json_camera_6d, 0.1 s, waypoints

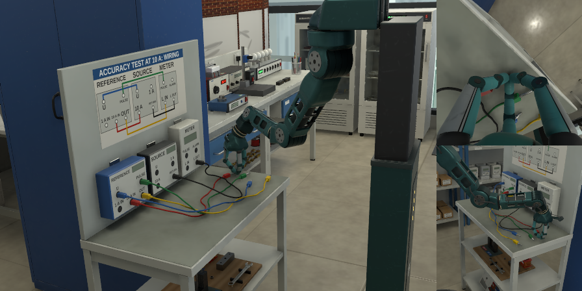R 75 102 2066, 4 95 30, 96 5 -29, 2, tips 0 -10 151, 7 4 151, -8 4 150. Base. Camera 1535, -5 -95 -30
{"arm": {"position": [0.075, 0.102, 2.066], "rotation": [0.288, -0.301, 0.909, 0.957, 0.050, -0.286], "gripper": 0.002, "thumb": [0.000, -0.010, 0.151], "index": [0.007, 0.004, 0.151], "middle": [-0.008, 0.004, 0.150]}, "base": [0.000, 0.000, 0.000]}

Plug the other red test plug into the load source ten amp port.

{"arm": {"position": [0.075, 0.102, 2.066], "rotation": [0.299, -0.301, 0.906, 0.954, 0.063, -0.294], "gripper": 0.000, "thumb": [0.000, -0.002, 0.148], "index": [-0.003, -0.001, 0.145], "middle": [0.002, -0.001, 0.145]}, "base": [0.000, 0.000, 0.000]}
